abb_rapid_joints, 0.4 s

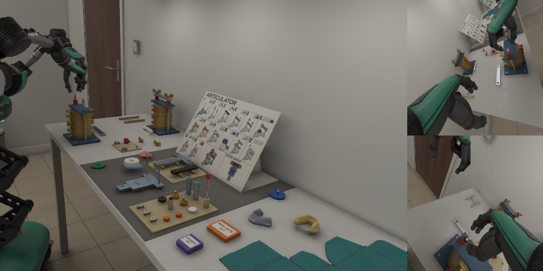R joints 149 20 -102 113 103 -53 52, 399 113 225, -2 0 -100, 72 69 -1, 32, tips 15 23 124, 24 70 125, 6 70 125, -10 40 66, -21 39 60. L joints 149 102 -92 124 111 -92 -1, 369 350 263, 0 -1 -100, -86 52 0, 64, tips 15 -7 124, 24 -86 125, 6 -86 126, -10 -41 66, -21 -39 60. Torso joints 156. Base. Camera 650 -1449 513, 22 93 -31, 98 -21 6
T_ROB_R: MoveAbsJ [149.0,20.0,-102.3,112.8,103.4,-53.4,52.3], vmax, fine, tool0;
T_ROB_R: g_MoveTo 31.9;
T_ROB_R: Set_thumb [14.7,23.2,124.1];
T_ROB_R: Set_index [23.9,70.1,125.3];
T_ROB_R: Set_middle [6.1,70.2,125.5];
T_ROB_R: Set_ring [-9.9,39.9,65.9];
T_ROB_R: Set_little [-21.2,39.3,59.5];
T_ROB_L: MoveAbsJ [149.4,101.7,-92.3,123.6,110.6,-92.5,-1.4], vmax, fine, tool0;
T_ROB_L: g_MoveTo 63.6;
T_ROB_L: Set_thumb [14.8,-7.4,124.4];
T_ROB_L: Set_index [23.9,-85.8,125.4];
T_ROB_L: Set_middle [6.3,-86.1,125.6];
T_ROB_L: Set_ring [-9.6,-40.5,66.3];
T_ROB_L: Set_little [-21.0,-39.0,59.8];
Set_torso [156.1];
Set_base [0.0,0.0,0.0];

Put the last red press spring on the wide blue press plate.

T_ROB_R: MoveAbsJ [149.0,20.0,-101.6,112.1,104.2,-54.2,51.5], vmax, fine, tool0;
T_ROB_R: g_MoveTo 32.0;
T_ROB_R: Set_thumb [14.7,22.7,124.0];
T_ROB_R: Set_ring [-10.0,39.8,65.8];
T_ROB_R: Set_little [-21.0,39.3,59.5];
T_ROB_L: g_MoveTo 63.4;
T_ROB_L: Set_thumb [14.9,-6.8,124.4];
T_ROB_L: Set_index [23.8,-86.3,125.4];
T_ROB_L: Set_middle [6.2,-86.4,125.7];
T_ROB_L: Set_ring [-9.7,-40.6,65.5];
T_ROB_L: Set_little [-21.6,-39.1,59.3];
Set_base [0.0,-0.1,0.0];
